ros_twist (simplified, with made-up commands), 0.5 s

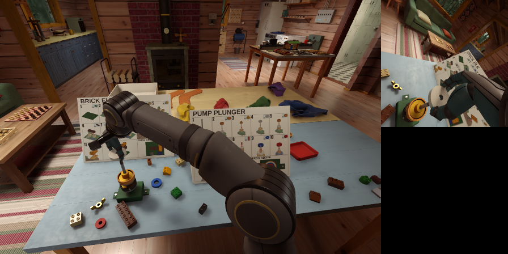R 434 348 1000, 1 0 -100, 77 64 1, 44, tips 13 11 104, 20 68 106, 5 67 105. Base. Head -5 34. Camera 28 151 1356, 83 -7 -56, -9 -100 0

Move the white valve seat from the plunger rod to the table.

twist: {linear: {x: -0.010, y: 0.176, z: -0.097}, angular: {x: 0.00, y: 0.00, z: 0.00}}
gripper: {position: 0.029}
thumb: {thumb_x: 0.000, thumb_y: 0.000, thumb_z: 0.000}
index: {index_x: 0.000, index_y: 0.000, index_z: 0.000}
middle: {middle_x: 0.000, middle_y: 0.000, middle_z: 0.000}
cmd_vel: {linear: {x: 0.000, y: 0.000}, angular: {z: 0.000}}
head: {pan: 0.00, tilt: 0.00}
